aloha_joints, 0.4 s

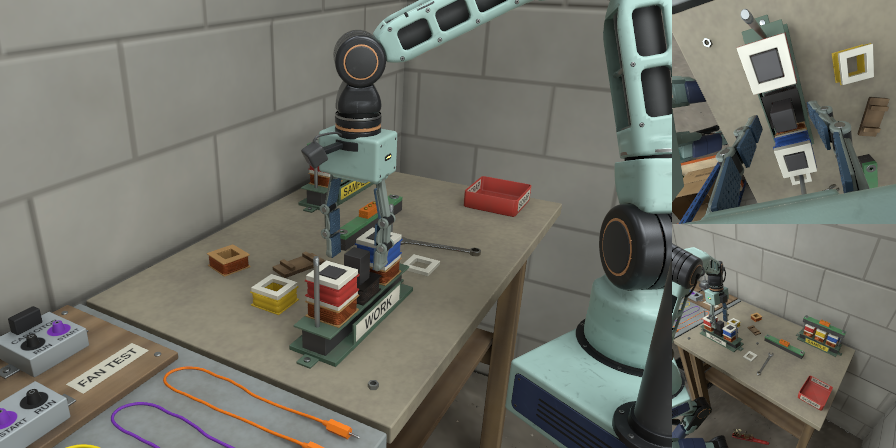R joints 31 22 79 114 -24 64 -56, 353 227 122, 1 -1 -100, 91 41 0, 68. Torso joints 220. Base. Camera -319 717 530, 76 -51 -40, -56 -83 0
[0.540, 0.380, 1.379, 1.984, -0.426, 1.120, -0.971, 0.49, 0.220, 0.000, 0.000, 0.000]

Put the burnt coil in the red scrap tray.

[0.456, 0.429, 1.285, 2.047, -0.498, 1.023, -0.915, 0.49, 0.220, 0.000, 0.000, 0.000]
